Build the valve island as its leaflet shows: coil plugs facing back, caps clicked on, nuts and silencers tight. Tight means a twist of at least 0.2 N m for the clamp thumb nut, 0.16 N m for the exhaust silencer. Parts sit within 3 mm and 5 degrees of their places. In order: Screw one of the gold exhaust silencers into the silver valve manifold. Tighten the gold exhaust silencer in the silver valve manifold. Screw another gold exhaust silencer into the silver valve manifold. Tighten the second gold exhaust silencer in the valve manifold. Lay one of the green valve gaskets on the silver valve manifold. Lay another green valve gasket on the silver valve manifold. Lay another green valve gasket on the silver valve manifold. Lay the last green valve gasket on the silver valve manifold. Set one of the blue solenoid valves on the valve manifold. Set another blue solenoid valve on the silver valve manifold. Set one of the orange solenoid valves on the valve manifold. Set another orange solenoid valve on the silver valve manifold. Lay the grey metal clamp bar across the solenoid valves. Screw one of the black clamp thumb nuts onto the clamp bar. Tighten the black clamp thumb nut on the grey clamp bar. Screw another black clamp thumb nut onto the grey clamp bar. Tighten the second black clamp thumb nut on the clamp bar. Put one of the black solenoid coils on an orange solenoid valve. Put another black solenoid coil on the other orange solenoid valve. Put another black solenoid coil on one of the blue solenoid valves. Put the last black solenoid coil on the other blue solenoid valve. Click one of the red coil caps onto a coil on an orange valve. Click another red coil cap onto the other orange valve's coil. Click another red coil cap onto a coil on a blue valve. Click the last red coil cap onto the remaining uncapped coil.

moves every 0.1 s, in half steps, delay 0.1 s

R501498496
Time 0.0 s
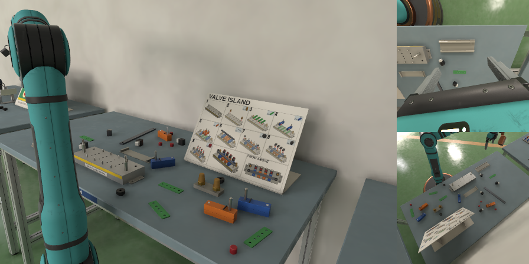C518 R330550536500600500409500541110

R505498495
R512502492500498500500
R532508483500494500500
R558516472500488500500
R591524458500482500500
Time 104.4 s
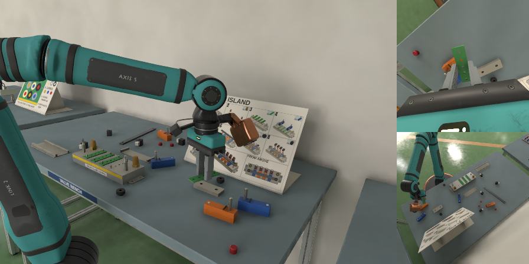C518 R497587429501600499443501582025

R371500594502496502500
R374500591502492502500
R380500588502490502500
R385500583504488501500
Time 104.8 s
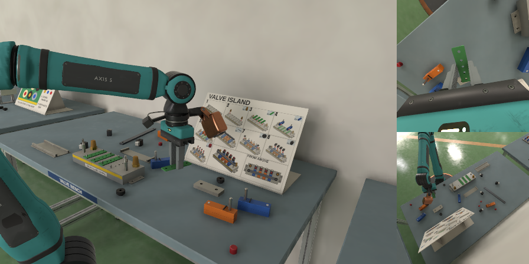C518 R477587444501600499441501580025

R392500580504486501500
R397500577504484503500
R399502575502482502500
R401502573502480502500
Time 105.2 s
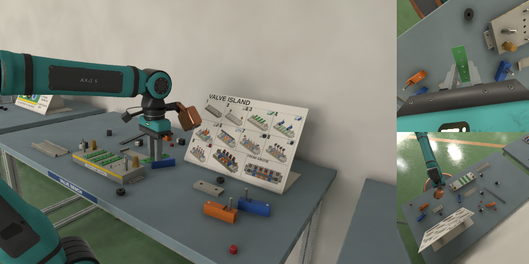C518 R460587456501600499434501575025

R401500573502480502500
R401500573502480502500
R399500575502482502500
R401500575502482502500
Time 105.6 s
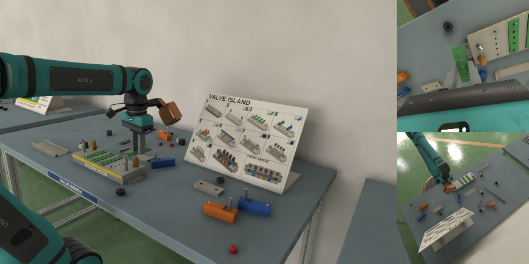C518 R445587468501600499426501568025

R403500572502482502500
R412500567502484502500
R429504552
R451510536502494502500
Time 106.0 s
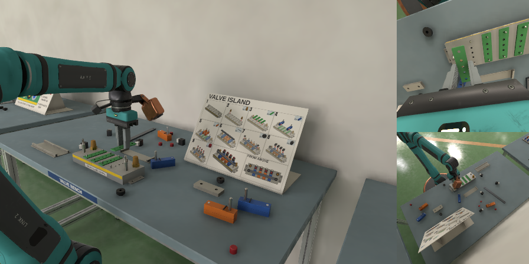C518 R431587479501600500421501561025

R472528519
R486552510500498502500
R495566505
R498566502
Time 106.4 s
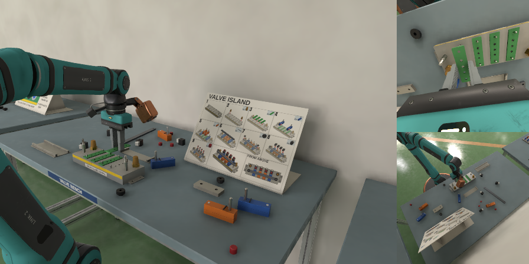C518 R427594482500600500420500560025

R500552500
R500532498
R498516498
R498506500
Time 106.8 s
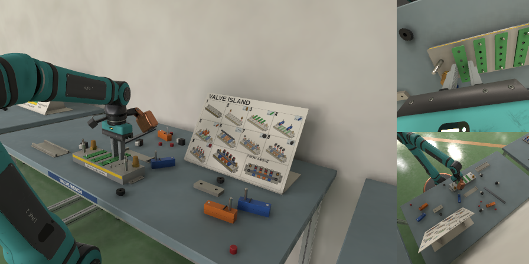C518 R427601482500600500420500560025

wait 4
R500498498
hold
R503498496
hold
